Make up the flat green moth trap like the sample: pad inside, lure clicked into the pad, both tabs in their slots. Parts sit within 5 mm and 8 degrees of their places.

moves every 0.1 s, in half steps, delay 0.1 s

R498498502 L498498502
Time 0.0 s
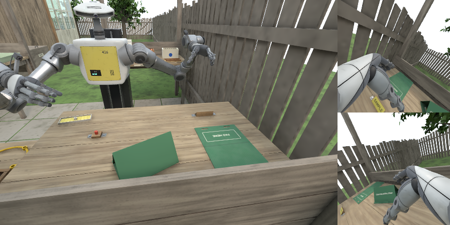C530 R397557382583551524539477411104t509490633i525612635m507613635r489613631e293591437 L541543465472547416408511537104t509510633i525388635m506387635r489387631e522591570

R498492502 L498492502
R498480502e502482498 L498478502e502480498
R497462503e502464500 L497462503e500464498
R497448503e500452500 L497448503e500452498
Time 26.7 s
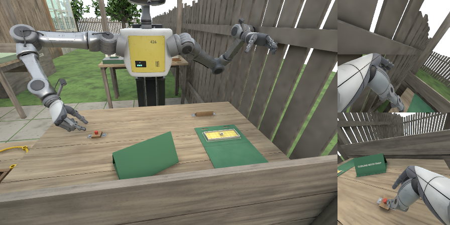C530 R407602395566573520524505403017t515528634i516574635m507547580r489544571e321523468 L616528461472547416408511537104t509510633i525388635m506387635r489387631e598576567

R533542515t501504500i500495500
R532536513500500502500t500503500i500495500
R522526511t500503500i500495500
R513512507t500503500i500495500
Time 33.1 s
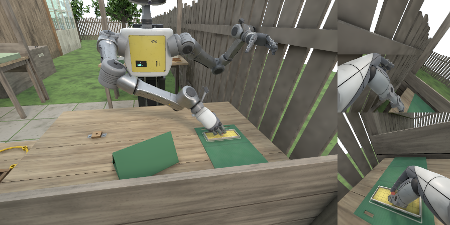C530 R563609397565573520523506403002t516537634i518561635m507548568r489547560e438549418 L617528461472547416408511537104t509510633i525388635m506387635r489387631e597576567

R501504504t501511496
R501510504t501510497
R499512504t501510497
R500512502t501513496i502486495
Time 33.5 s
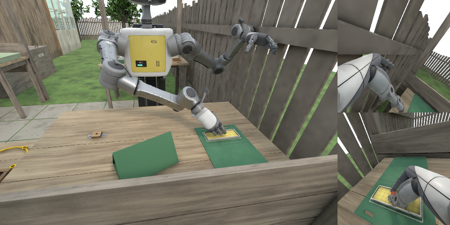C530 R563610397566573520523505403002t516537633i518561635m507548568r489547560e438550419 L616528461472547416408511537104t509510633i525388635m506387635r489387631e597576567

R500506502t501516495i502484494
R500498502t501519494i503482493
R498494502t502521492i504480491
R498494502t502524490i504477489
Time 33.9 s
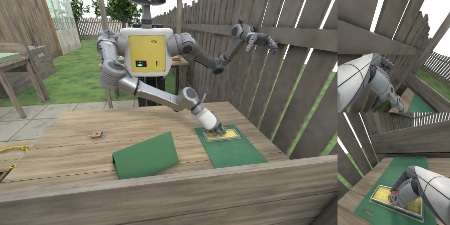C530 R563610397565573520523506403000t517538633i518560635m507548568r489547560e438550419 L617529461472547416408511537104t509510633i525388635m506387635r489387631e597576567

Rt502522491i504479490
Rt500513496i502487495
Rt500505499i501494498
Rt500509497i502491496
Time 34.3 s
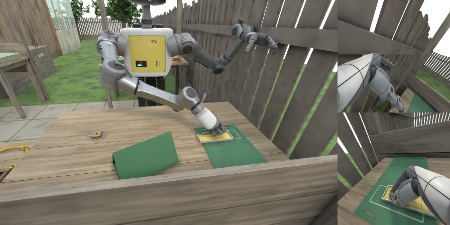C530 R563610397565573520523506403000t517543632i519554633m507548568r489547560e438550419 L617528461472547416408511537104t509510633i525388635m506387635r489387631e597576567

Rt499497503i499505503m500499512r500496511
Rt500499502i499502502
Ri499501502
Rt501504500i500497500
hold
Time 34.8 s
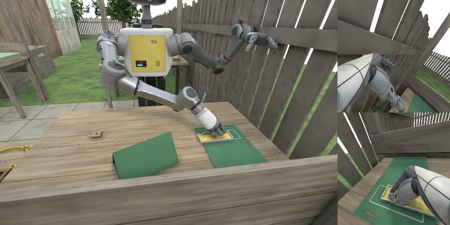C530 R563609397565573520523506403000t517541634i518557636m507547579r489543570e438550419 L616528461472547416408511537104t509510633i525388635m506387635r489387631e597576567

R498496502t500499500i500503499e506492499
R498482502t499495500i499508500r500500501e503480497
R494464501t499491500i499511500e500472492
R473452492500504500500t498489500i498512500e479466485
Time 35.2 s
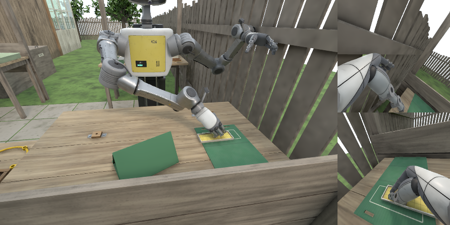C530 R563607397565573520523506403000t517540634i517561635m507547580r489543571e438547418 L617528461472547416408511537104t509510633i525388635m506387635r489387631e597576567

R449452481500510500500t498489500i499511500e457466481
R432468473500514500500t498490500i499510500e445480482
R430488473500514500500i500507500e448494487
R445500478500512500500e463502492
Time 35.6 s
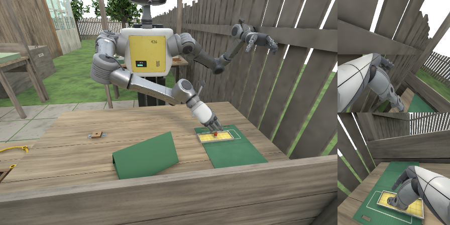C530 R551600392567573514515506401019t515526634i516575636m507547580r489543571e427542414 L616528461472547416408511537104t509510633i525388635m506387635r489387631e597576567

R466502487500508500500e474502496
R482502496e492504498
Re498500500
hold
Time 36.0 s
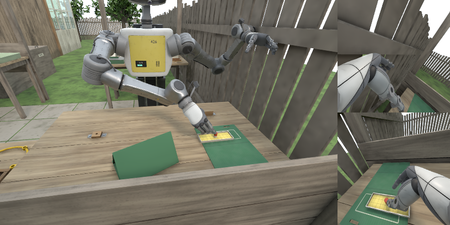C530 R547601390567573512511506401021t514525634i516576635m507547580r489543571e423543413 L617528461472547416408511537104t509510633i525388635m506387635r489387631e597576567

hold
R505510505498498500500t501505500i500497500
R516522512498494500500t501506500i500495500
R524532513t501506500
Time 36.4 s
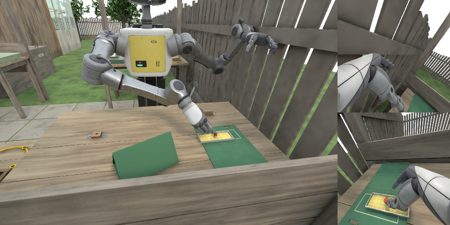C530 R547602390567573512512505401018t515527634i516575635m507547580r489543571e425545414 L616528461472547416408511537104t509510633i525388635m506387635r489387631e597576567

R526530514500496500500t501505500i500495500
R522526511500498502500t501504500i500495500
R517518508t501504500i500495500
R507508504t500504500i500495500e513502505
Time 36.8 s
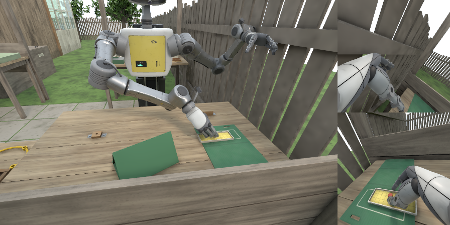C530 R553609392566574514515505401008t516534634i517568636m507547580r489543571e430549416 L617528461472547416408511537104t509510633i525388635m506387635r489387631e597576567

R502502502t501504500i501495500e510500502
R498498502500500498500t501504500i501495500e504502501
Rt500500499e500506502
Rt500504498i500495498r500500499
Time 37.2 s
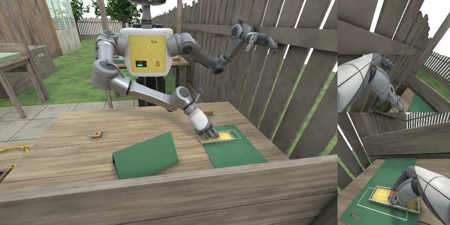C530 R553609392567573514515505401004t516537635i517565636m507547580r489543571e430550416 L616528461472547416408511537104t509510633i525388635m506387635r489387631e597576567

R498498502498500498500t501509497i501491497m500500497r500501497
Rt501513496i501490496r500500497
Rt501512497m500500496r500500497
Rt501511497m500500497r500500497
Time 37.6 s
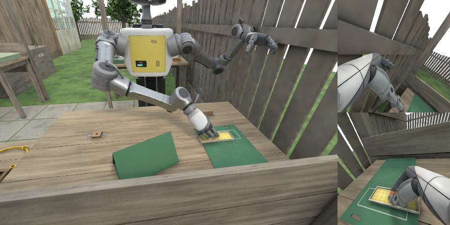C530 R553609392567573514515504401002t516537634i517563635m507547577r489543568e430551416 L617528461472547416408511537104t509510633i525388635m506387635r489387631e597576567

Rt501511497m500500497r500500497
R505498505t501511497i502490497m500500497r500500497
R512498509t501511497m500500497r500501497
R518498512
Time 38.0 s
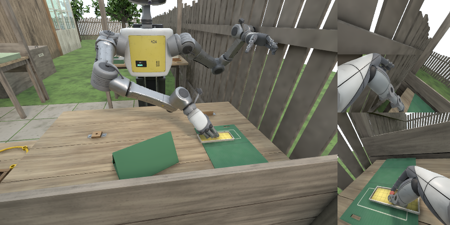C530 R554609393567573514515505401002t516538634i517564635m507548574r489543565e431551417 L616528461472547416408511537104t509510633i525388635m506387635r489387631e597576567

R520498512500502500500t501510497m500500497r500501497e527496506
R521498515
R519498514t501510497i501489496m500500497r500501498
R518496512
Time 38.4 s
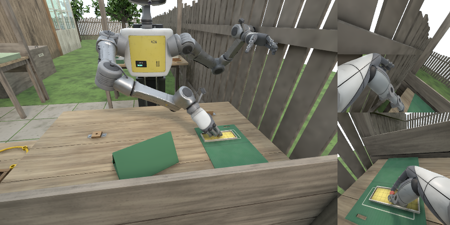C530 R559609395567573513514505401002t516538634i517564635m507548570r489545562e435551418 L617528461472547416408511537104t509510633i525388635m506387635r489387631e598576567

R516498512t501510497m500501498r500501499
R510498508
hold
hold
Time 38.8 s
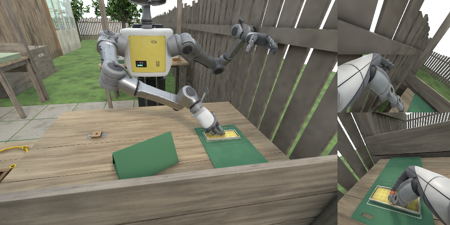C530 R562609397567573513514505401003t516538634i517564635m507549568r489546561e438551419 L617528461472547416408511537104t509510633i525388635m506387635r489387631e598576567

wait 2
Li498500500m499513500r500505501
Li495500500m499542489r499529498
Li493500500m499560463r499563474
Li494500500m501549448r501562447
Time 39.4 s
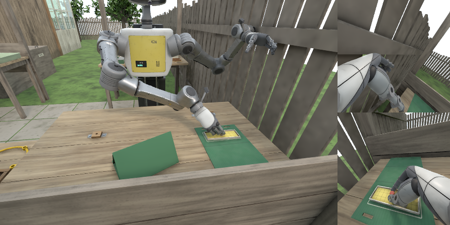C530 R562609397567573513514505401003t516538634i517564635m507549568r489546561e438551419 L617528461472547416408511537085t509510633i520388635m506429623r484420628e598576567

Li496500500m501524457r505536447
Lm501506480r503510468
Lm501501494r499501488
Lr500500494
